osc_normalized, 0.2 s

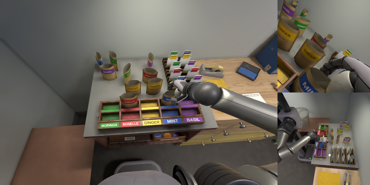R 412 -176 109, 6 18 -98, 100 2 6, 51, tips 13 7 105, 20 71 105, 6 71 106, -8 34 54. Base. Head -4 57. Camera 120 -7 590, 54 -4 -84, -7 -100 0

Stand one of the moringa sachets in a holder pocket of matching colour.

[0.001, 0.000, 0.013, 0.000, 0.000, 0.000, -0.27, 0.000, 0.000, 0.000, 0.000, 0.000, 0.000, 0.000, 0.000, 0.000, 0.000, 0.001, 0.007, 0.000, 0.000, 0.000, 0.000, 0.000]
